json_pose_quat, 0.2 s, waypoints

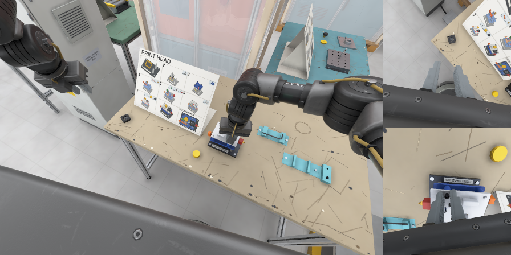R 514 -47 963, 0 0 -100, -10 100 0, 13. L 437 464 1194, 36 15 -92, 39 -92 0, 27. Base. Head 14 55. Camera 120 18 1579, 55 14 -82, 25 -97 0
{"right": {"position": [0.514, -0.047, 0.963], "rotation": [0.002, 0.050, -0.999, 0.002], "gripper": 0.013}, "left": {"position": [0.437, 0.464, 1.194], "rotation": [0.040, -0.960, -0.197, -0.194], "gripper": 0.027}, "base": [0.000, 0.000, 0.000], "head": [0.251, 0.961]}

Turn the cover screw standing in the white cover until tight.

{"right": {"rotation": [-0.003, 0.106, -0.994, 0.001]}}
